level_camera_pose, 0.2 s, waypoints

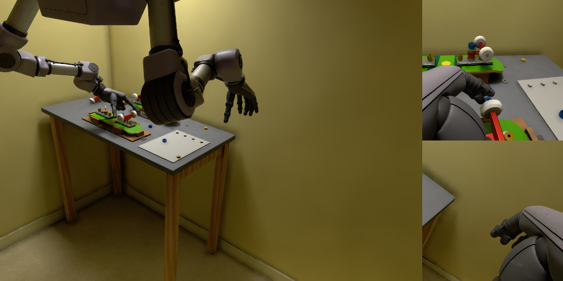R 113 343 949, 0 100 0, 57 0 82, 96, tips 15 -12 123, 26 105 124, 5 106 125, -16 106 122, -40 102 103. L -346 473 1226, 53 74 -42, -59 -4 -81, 96, tips 15 13 123, 26 -106 124, 5 -106 125, -11 -40 62, -27 -38 56. Base. Camera 1348, 4 43 90, 100 -8 0
R528586487500600500557500582096t500500500i500500500m500500500r500500500l500500500 L413618556553574458441496419096t500500500i500500500m500500500r500500500l500500500 B500500500

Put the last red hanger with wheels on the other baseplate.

Lt500499500m500499500r500500504l500500503
